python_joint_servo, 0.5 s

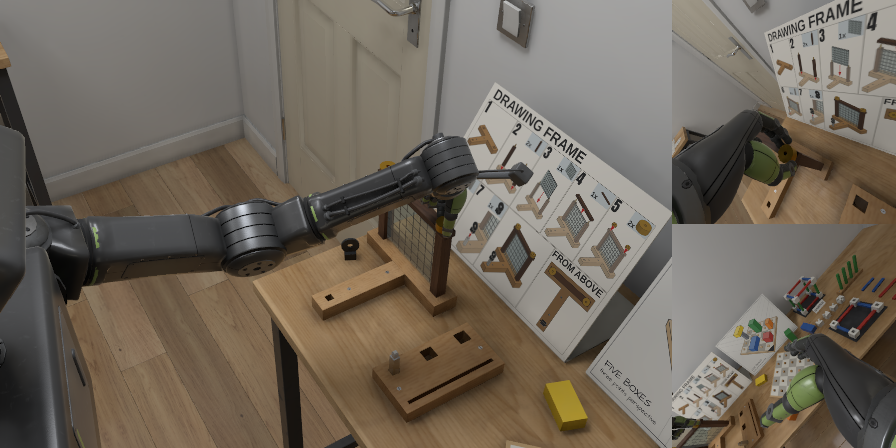R joints 9 72 10 131 -114 56 -68, 470 -268 349, 46 81 -37, 78 -57 -27, 96, tips 15 -12 123, 21 106 124, 4 106 125, -13 107 122, -28 104 102. L joints 67 8 -23 50 -10 -101 68, 670 295 197, 1 0 -100, -40 -92 0, 26, tips 15 -26 124, 24 -66 125, 6 -68 125, -10 -40 66, -22 -39 60. Torso joints 443. Base. Camera 199 -535 1052, 24 70 -68, 94 -33 -1
right.servo_j([0.153, 1.259, 0.166, 2.281, -1.988, 0.973, -1.195])
right.gripper.move(0.096)
right.move_thumb(0.015, -0.012, 0.123)
right.move_index(0.021, 0.106, 0.124)
right.move_middle(0.004, 0.106, 0.125)
right.move_ring(-0.013, 0.107, 0.122)
right.move_little(-0.028, 0.104, 0.102)
left.servo_j([1.176, 0.147, -0.398, 0.867, -0.181, -1.764, 1.182])
left.gripper.move(0.026)
left.move_thumb(0.015, -0.026, 0.124)
left.move_index(0.024, -0.066, 0.125)
left.move_middle(0.006, -0.068, 0.125)
left.move_ring(-0.010, -0.040, 0.066)
left.move_little(-0.022, -0.039, 0.060)
torso.move(0.443)
base.move(0.000, 0.000, 0.000)

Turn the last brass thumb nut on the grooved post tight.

right.servo_j([0.151, 1.259, 0.168, 2.281, -1.987, 0.973, -1.195])
left.servo_j([1.173, 0.149, -0.398, 0.873, -0.179, -1.764, 1.177])
left.gripper.move(0.007)
left.move_thumb(0.017, -0.052, 0.116)
left.move_index(0.022, -0.055, 0.121)
left.move_middle(0.006, -0.054, 0.120)
left.move_ring(-0.010, -0.040, 0.062)
left.move_little(-0.021, -0.039, 0.056)
